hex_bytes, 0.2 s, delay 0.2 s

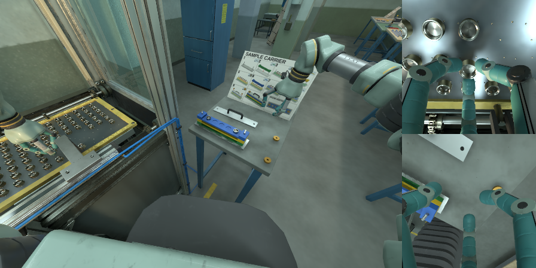R 331 371 494, -11 99 8, 79 14 -59, 48, tips 0 -47 147, 21 12 147, -21 13 146. L -636 463 336, 0 100 0, 11 0 99, 21, tips 0 18 147, 16 -9 147, -16 -10 147. Base. Head 8 47. Camera 531, 0 73 68, 100 0 0

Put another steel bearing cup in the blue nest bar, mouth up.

800800800800800800A8D8008008008008008008008008008018087F9800800800F4C800800800800800800800800800800800800800800
